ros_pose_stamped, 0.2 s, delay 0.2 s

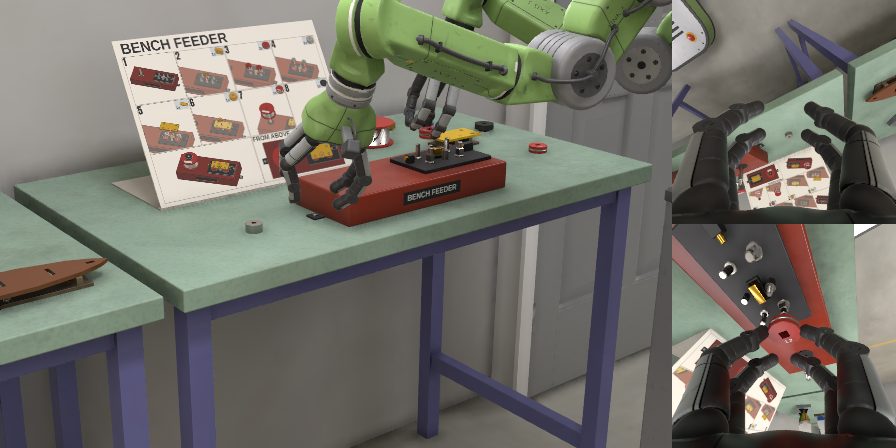R 473 82 127, 14 31 -94, -90 43 1, 32, tips 18 -23 147, 18 25 147, -18 15 145, -18 -15 145. L 241 481 144, 40 3 -91, 42 88 22, 44, tips 18 30 147, 18 -30 147, -18 -30 147, -18 30 146. Base. Camera -848 1285 569, 75 -58 -33, -61 -79 0
right_pose: {position: {x: 0.4733, y: 0.0816, z: 0.1269}, orientation: {x: -0.527, y: 0.832, z: 0.095, w: 0.143}}
right_gripper: {position: 0.0322}
right_thumb: {thumb_x: 0.0184, thumb_y: -0.0233, thumb_z: 0.1472}
right_index: {index_x: 0.0184, index_y: 0.0248, index_z: 0.1468}
right_middle: {middle_x: -0.0184, middle_y: 0.0150, middle_z: 0.1448}
right_ring: {ring_x: -0.0184, ring_y: -0.0148, ring_z: 0.1449}
left_pose: {position: {x: 0.2405, y: 0.4811, z: 0.1440}, orientation: {x: 0.238, y: 0.949, z: 0.067, w: 0.195}}
left_gripper: {position: 0.0437}
left_thumb: {thumb_x: 0.0184, thumb_y: 0.0298, thumb_z: 0.1468}
left_index: {index_x: 0.0184, index_y: -0.0299, index_z: 0.1465}
left_middle: {middle_x: -0.0184, middle_y: -0.0300, middle_z: 0.1465}
left_ring: {ring_x: -0.0184, ring_y: 0.0296, ring_z: 0.1465}
base: {forward: 0.0000, left: 0.0000, turn_left: 0.000}

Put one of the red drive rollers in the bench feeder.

right_pose: {position: {x: 0.4721, y: 0.0801, z: 0.1180}, orientation: {x: -0.527, y: 0.831, z: 0.095, w: 0.150}}
right_gripper: {position: 0.0177}
right_thumb: {thumb_x: 0.0184, thumb_y: -0.0188, thumb_z: 0.1461}
right_index: {index_x: 0.0184, index_y: 0.0185, index_z: 0.1450}
right_middle: {middle_x: -0.0184, middle_y: 0.0183, middle_z: 0.1456}
right_ring: {ring_x: -0.0184, ring_y: -0.0183, ring_z: 0.1457}
left_pose: {position: {x: 0.2406, y: 0.4812, z: 0.1440}, orientation: {x: 0.238, y: 0.949, z: 0.067, w: 0.195}}
left_gripper: {position: 0.0441}
left_thumb: {thumb_x: 0.0184, thumb_y: 0.0300, thumb_z: 0.1469}
left_index: {index_x: 0.0184, index_y: -0.0304, index_z: 0.1466}
left_middle: {middle_x: -0.0184, middle_y: -0.0304, middle_z: 0.1466}
left_ring: {ring_x: -0.0184, ring_y: 0.0299, ring_z: 0.1465}
base: {forward: 0.0001, left: 0.0000, turn_left: 0.000}
